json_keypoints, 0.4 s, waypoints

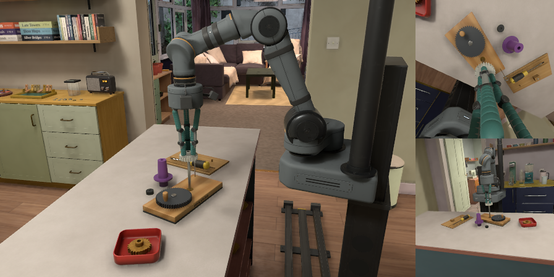R 412 255 157, -1 0 -100, 100 1 -1, 18. Base. Camera -56 1077 520, 42 -85 -33, -90 -43 -2
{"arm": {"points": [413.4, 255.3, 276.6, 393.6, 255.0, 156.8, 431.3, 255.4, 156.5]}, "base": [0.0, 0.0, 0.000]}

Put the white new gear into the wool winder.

{"arm": {"points": [413.7, 255.0, 224.9, 402.8, 254.6, 105.0, 422.7, 255.1, 104.8]}, "base": [0.1, 0.1, 0.000]}
